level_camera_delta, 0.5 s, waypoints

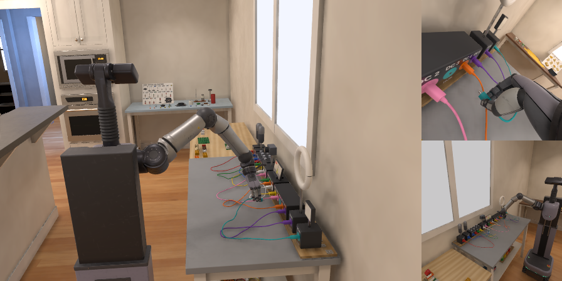R 194 710 1397, 19 98 1, 5 0 -100, 7, tips 15 31 104, 13 51 106, 2 49 105, -10 43 100. Base. Camera 1582, -1 29 96, 100 4 0

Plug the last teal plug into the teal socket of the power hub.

R545514500500475491493t501525488i503480492m501492496r500500500 B500500500
